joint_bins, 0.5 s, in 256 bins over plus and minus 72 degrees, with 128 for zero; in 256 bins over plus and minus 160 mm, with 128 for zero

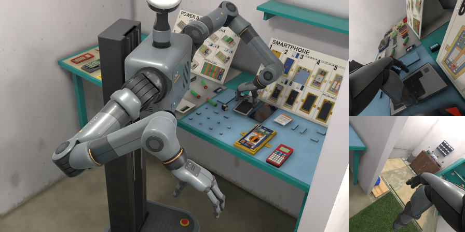R joints -36 55 62 136 82 -87 8, 353 -494 254, 0 0 -100, 100 0 0, 96, tips 17 -13 122, 29 106 123, 6 107 125, -18 107 121. L joints 58 93 -88 104 -81 93 10, 337 396 25, -1 1 -100, 98 -19 -1, 48, tips 17 -2 124, 27 -90 125, 6 -43 74, -13 -40 66. Torso joints 672. Base. Camera 521 -1208 1026, -26 78 -57, 94 33 2

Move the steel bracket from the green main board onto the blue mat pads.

128 128 128 128 128 128 128 255 128 128 128 128 128 128 128 128 128 128 128 128 129 129 129 129 129 129 128 124 128 126 128 128 129 128 128 128 128 128 128 128 128 128 128 128
